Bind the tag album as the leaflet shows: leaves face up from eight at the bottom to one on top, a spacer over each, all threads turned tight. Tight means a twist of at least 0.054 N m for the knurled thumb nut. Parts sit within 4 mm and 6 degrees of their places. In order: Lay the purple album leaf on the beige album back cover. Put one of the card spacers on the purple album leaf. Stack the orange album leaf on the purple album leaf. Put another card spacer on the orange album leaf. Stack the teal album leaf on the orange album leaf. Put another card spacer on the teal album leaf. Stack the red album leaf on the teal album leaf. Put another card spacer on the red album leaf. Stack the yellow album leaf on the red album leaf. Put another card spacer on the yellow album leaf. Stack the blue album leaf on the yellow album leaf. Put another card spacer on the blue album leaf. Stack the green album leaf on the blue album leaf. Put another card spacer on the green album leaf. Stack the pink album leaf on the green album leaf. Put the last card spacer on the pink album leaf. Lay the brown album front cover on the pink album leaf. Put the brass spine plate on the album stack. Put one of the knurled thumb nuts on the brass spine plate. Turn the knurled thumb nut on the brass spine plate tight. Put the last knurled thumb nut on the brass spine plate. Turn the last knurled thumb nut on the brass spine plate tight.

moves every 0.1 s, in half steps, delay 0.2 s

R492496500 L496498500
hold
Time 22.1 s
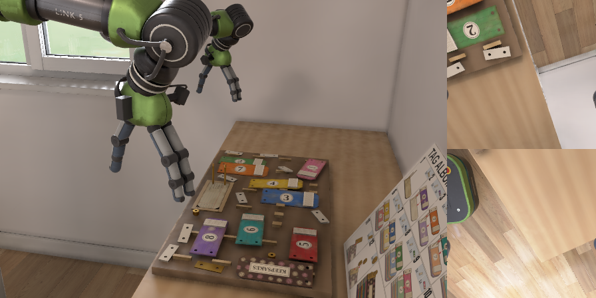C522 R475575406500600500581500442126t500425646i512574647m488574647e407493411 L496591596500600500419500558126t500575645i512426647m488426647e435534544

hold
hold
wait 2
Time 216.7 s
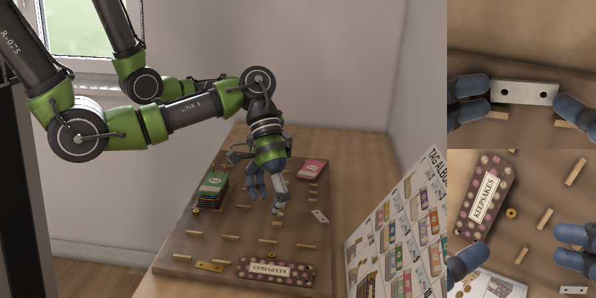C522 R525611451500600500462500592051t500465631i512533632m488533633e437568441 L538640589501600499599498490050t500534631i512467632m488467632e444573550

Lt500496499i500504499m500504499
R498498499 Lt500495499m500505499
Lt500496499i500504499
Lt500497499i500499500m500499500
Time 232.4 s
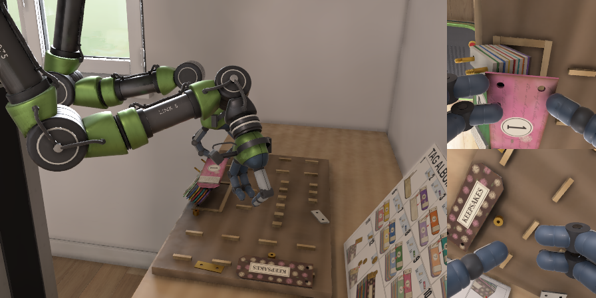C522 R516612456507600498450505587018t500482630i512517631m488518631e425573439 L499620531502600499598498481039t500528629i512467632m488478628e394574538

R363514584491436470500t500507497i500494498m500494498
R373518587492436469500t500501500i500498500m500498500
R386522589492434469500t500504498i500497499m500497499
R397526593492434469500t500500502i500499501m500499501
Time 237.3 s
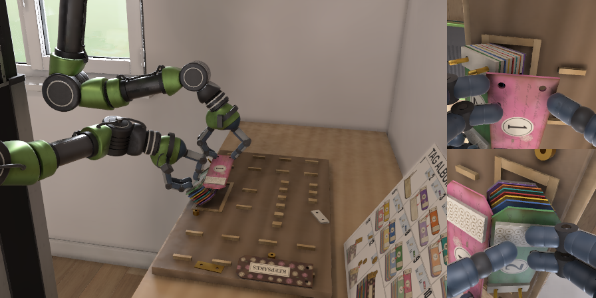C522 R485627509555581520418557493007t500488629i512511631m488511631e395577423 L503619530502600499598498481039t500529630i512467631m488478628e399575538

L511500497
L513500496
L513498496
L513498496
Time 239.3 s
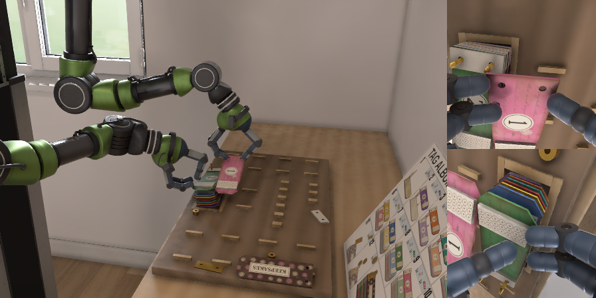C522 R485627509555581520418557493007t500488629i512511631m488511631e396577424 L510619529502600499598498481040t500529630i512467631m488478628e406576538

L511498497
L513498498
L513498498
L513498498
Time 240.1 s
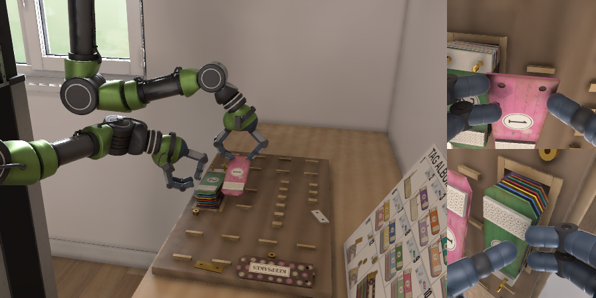C522 R485627509555581520418557493007t500488629i512511631m488511631e396577424 L514619528502600499598498481040t500529630i512467631m488478628e410577537

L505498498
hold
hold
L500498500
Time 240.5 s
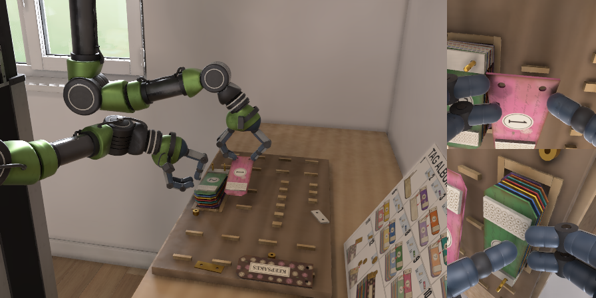C522 R485627509555581520418557493007t500488629i512511631m488511631e396577424 L516619528502600499598498481040t500529630i512467631m488478628e412577537

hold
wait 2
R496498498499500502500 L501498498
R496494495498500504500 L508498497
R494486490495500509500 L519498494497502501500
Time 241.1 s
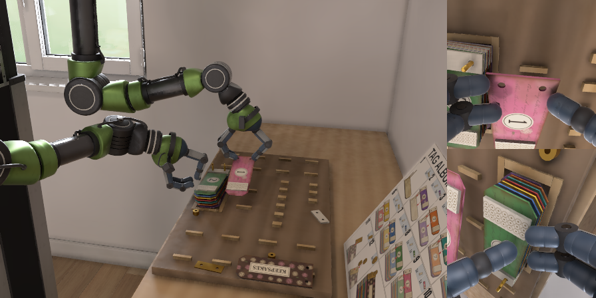C522 R485627509555581520418557493007t500488629i512511631m488511631e396577424 L516619528502600499598498481040t500529630i512467631m488478628e413577537

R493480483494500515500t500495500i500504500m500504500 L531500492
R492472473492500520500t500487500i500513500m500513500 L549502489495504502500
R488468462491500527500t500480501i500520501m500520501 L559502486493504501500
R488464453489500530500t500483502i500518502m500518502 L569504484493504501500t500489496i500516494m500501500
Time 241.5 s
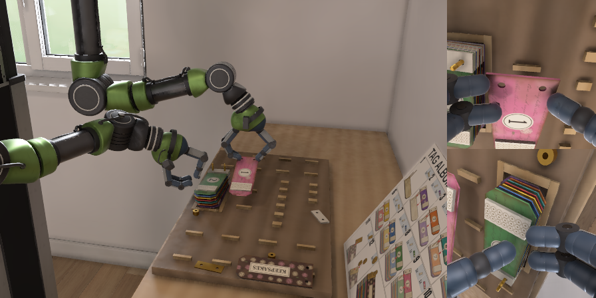C522 R484625507550584518415552492011t500485629i512513631m488513631e395577423 L519619527501600498598498481040t500529630i512467631m488478628e415577537

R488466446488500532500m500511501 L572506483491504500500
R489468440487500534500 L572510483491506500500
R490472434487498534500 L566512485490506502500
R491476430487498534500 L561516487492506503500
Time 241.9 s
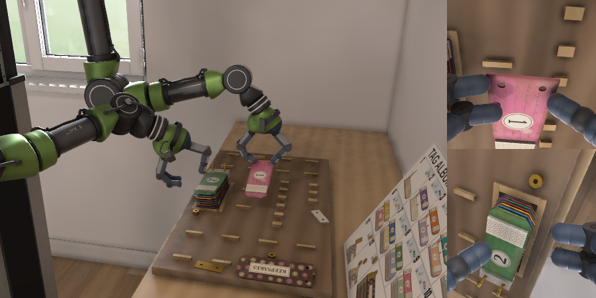C522 R483620500537592513408538489049t500467631i512532633m488532632e394577422 L530621525501600494598498478039t500529630i512467631m488478628e426577536

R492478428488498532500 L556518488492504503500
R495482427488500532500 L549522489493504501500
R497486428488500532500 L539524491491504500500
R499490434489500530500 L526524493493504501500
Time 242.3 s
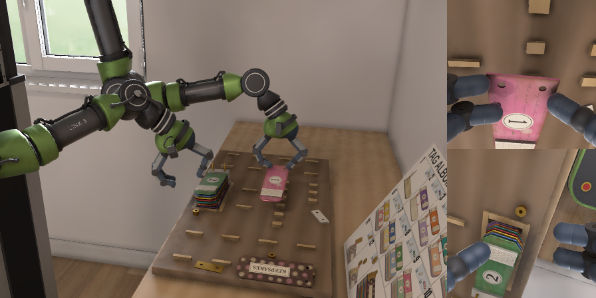C522 R481617489519598507403520487050t500466631i512533633m488533632e392577422 L540623522499599490597499476039t500529630i512467631m488478628e436576536

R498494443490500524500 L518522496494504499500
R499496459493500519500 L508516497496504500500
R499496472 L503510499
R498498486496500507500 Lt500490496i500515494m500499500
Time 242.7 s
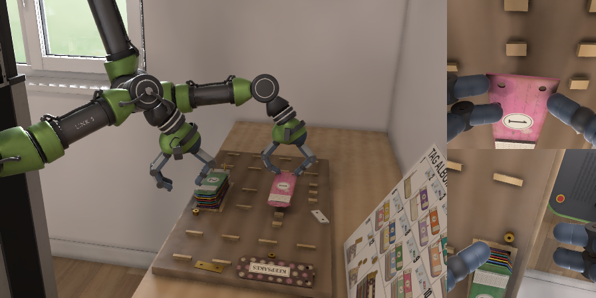C522 R481616479504600502401504486050t500466631i512533633m488533632e393577424 L544627521498599486596498473039t500529630i512467631m488478628e442575536

R499498493 L498502499
hold
hold
hold
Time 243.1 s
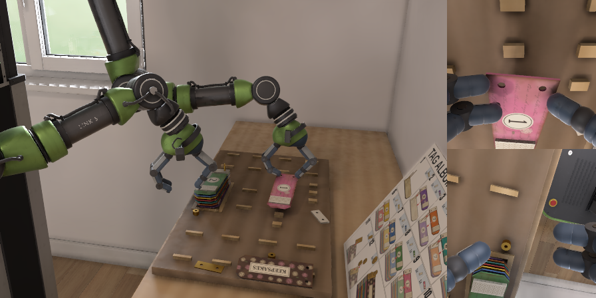C522 R481615476500600500401500486050t500466631i512533633m488533632e394577425 L545628521498599485596498473040t500529630i512467631m488478628e443574536

L498502499
L498508499
L498516499
L498524499
L498528499
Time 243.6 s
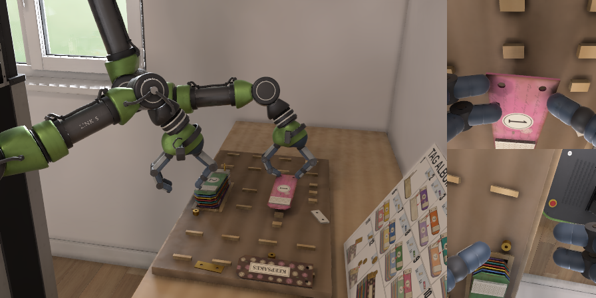C522 R481615476500600500401500486050t500466631i512533633m488533632e394577425 L545629521498599485596498473040t500529630i512467631m488478628e443574536

L498528499
L498524499
L498522499
L498518499
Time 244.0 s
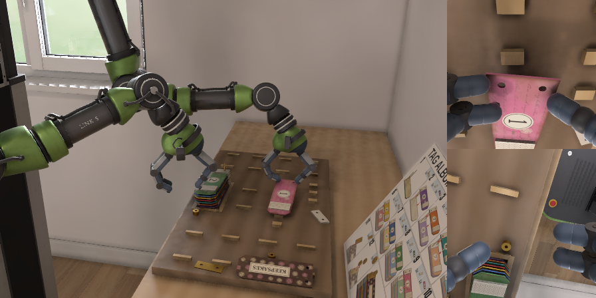C522 R481615476500600500401500486050t500466631i512533633m488533632e394577425 L545633521498599485596498472040t500529630i512467631m488478628e443574536

L497518501
L497516501
L498512499
L498510499
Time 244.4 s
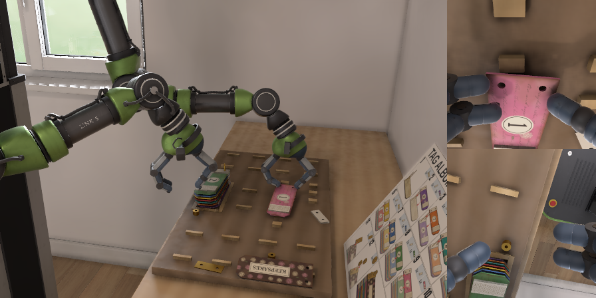C522 R481615476500600500401500486050t500466631i512533633m488533632e394577425 L545637521498599485596498472040t500529630i512467631m488478628e443574536

L498508499
L498506499
hold
hold
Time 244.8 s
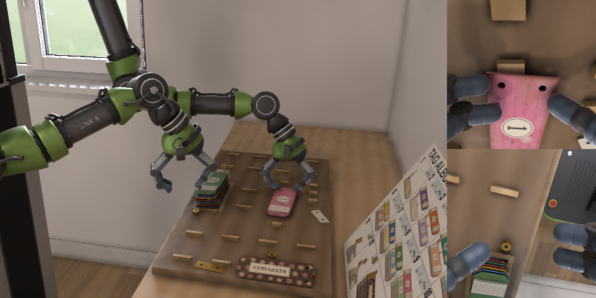C522 R481615476500600500401500486050t500466631i512533633m488533632e394577425 L545639521498599485596498473040t500529630i512467631m488478628e443574536

hold
Lt500494498i500508498
Lt500499500i500501500
Lt500502500i500498502m500498500
Lt500503500i500497504m500497500
Lt500505501i500495506m500495500
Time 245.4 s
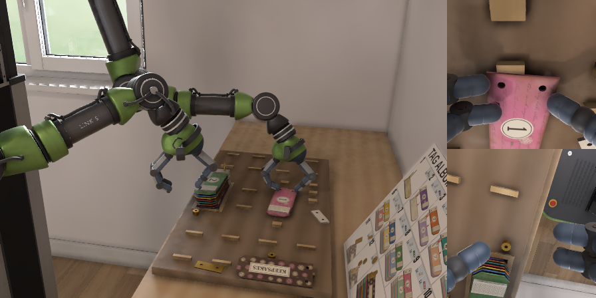C522 R481615476500600500401500486050t500466631i512533633m488533632e394577425 L545639521498599485596498473040t500529630i512467631m488477628e443574536

Lt500506504i500498506m500491505
Li500497506m500492506
Li500501500m500493505
Li500502497
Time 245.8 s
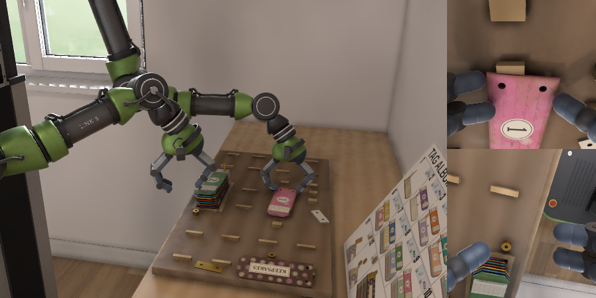C522 R481615476500600500401500486050t500466631i512533633m488533632e394577425 L545639521498599485596498473052t500535632i512462638m488470631e443574536

Li500502496
L498496499i500502497
Li500501499
L498496499503500499500
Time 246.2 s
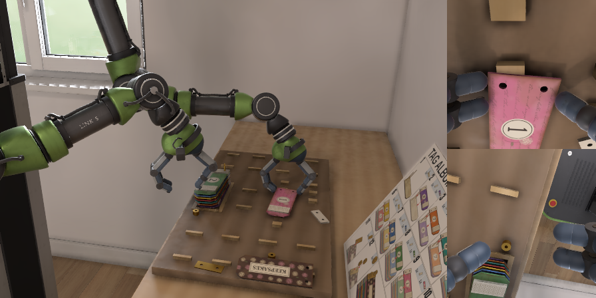C522 R481615476500600500401500486050t500466631i512533633m488533632e394577425 L545639521498599485596498473054t500537634i512465635m488466634e443574536

L496498498505500498500
L496500495511500497500t500498500i500501500m500501500
L495502493517500493500t500495499i500503499m500503499
L495502493520500492500t500498500i500501500m500501500
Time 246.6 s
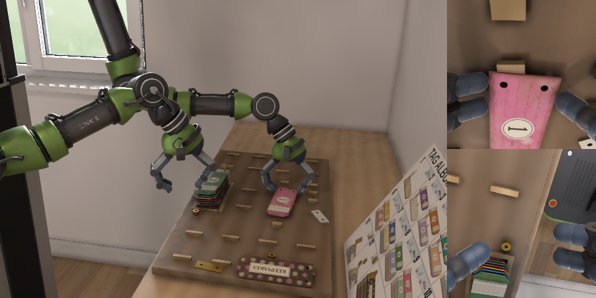C522 R481615476500600500401500486050t500466631i512533633m488533632e394577425 L545639521498599487596498473054t500536634i512465635m488466634e443574536

L495502493519500494500t500497499i500503500m500502500
L494502495513500496500i500502500
Li500502499m500502499
hold
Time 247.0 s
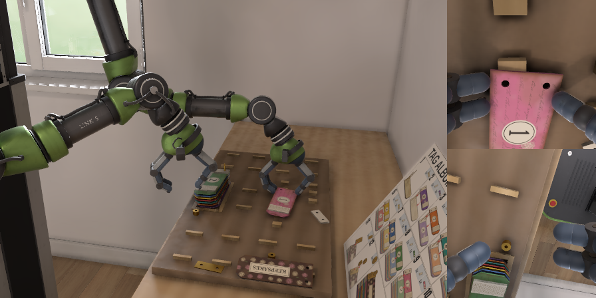C522 R481615476500600500401500486050t500466631i512533633m488533632e394577425 L544639520501600496596498472049t500533633i512467634m488467634e441575535

Lt500498499m500502499
Lt500497498i500502499m500502499
L498500499t500496498
Li500503499m500503499
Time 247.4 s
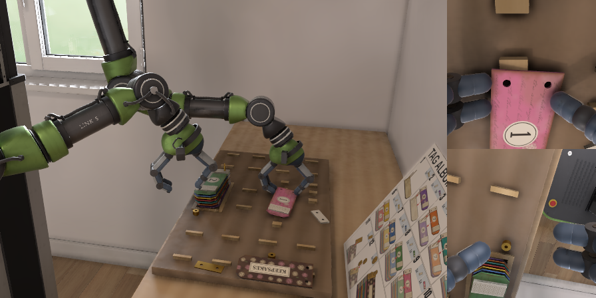C522 R481615476500600500401500486050t500466631i512533633m488533632e394577425 L544640520502600499596497472047t500532632i512468634m488468633e440575535

Lt500495498m500504499
Lt500494498i500504499
hold
Lm500504499
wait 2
Lt500497499i500502499m500502499
L498496499t500499500i500501500m500500501
L498494499t500502502i500498502m500498502
L498492499t500503504i500497504m500497504
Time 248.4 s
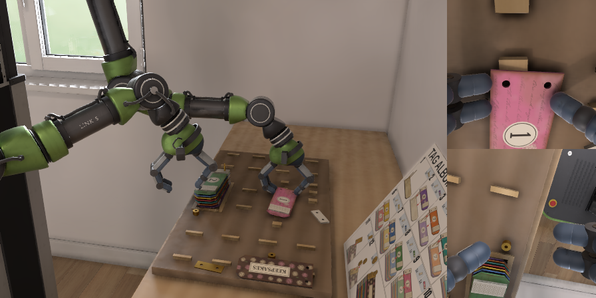C522 R481615476500600500401500486050t500466631i512533633m488533632e394577425 L544640520502600499596497472047t500532632i512469633m488468632e440575535

L498488499i500498504
L498484499t500500497i500500497m500501497
L498480499t500499498i500501498m500502498
L497478501t500500496i500501496m500501496
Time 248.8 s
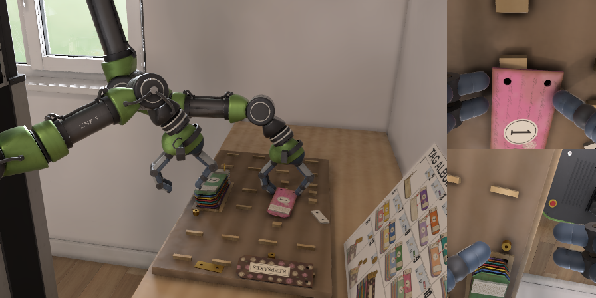C522 R481615476500600500401500486050t500466631i512533633m488533632e394577425 L544639520502600499596497472052t500535635i512466637m488465636e440575535

L497476501t500499500i500501500m500501500
L497478501t500501500i500499500m500499500
L498484499t500500499i500500499m500499499
hold
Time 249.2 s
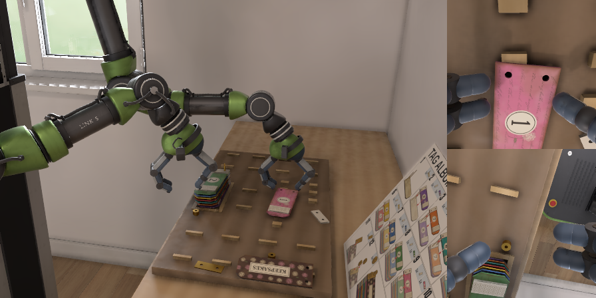C522 R481615476500600500401500486050t500466631i512533633m488533632e394577425 L544636520502600499596497472049t500534632i512467633m488468633e440575535

L498494499m500500499
hold
hold
hold
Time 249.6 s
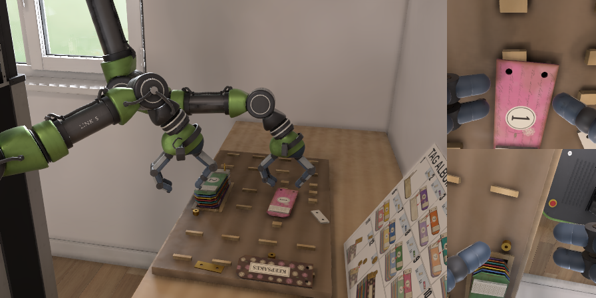C522 R481615476500600500401500486050t500466631i512533633m488533632e394577425 L544634520502600499596497472050t500534631i512467632m488467632e440575535

L500500500
L502504501
L504506502500502500500
L503508504
L503518504
L501528503501502498500
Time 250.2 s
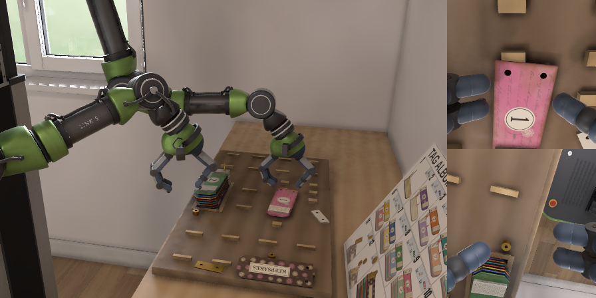C522 R481615476500600500401500486050t500466631i512533633m488533632e394577425 L544635520502600499596498472050t500534631i512467632m488467632e440575535

L500528500
L498520499
hold
L498504499500500500500
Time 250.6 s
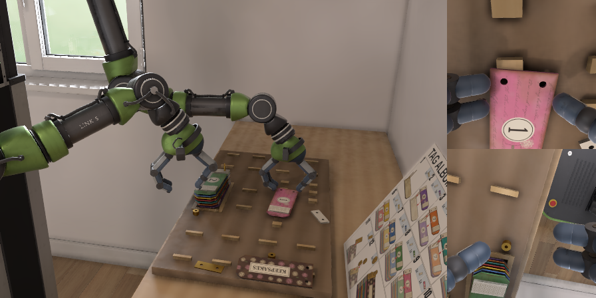C522 R481615476500600500401500486050t500466631i512533633m488533632e394577425 L545638521502600499596497471050t500534631i512467632m488467632e441575535

hold
Lt500496499m500505499
Lt500495499
hold
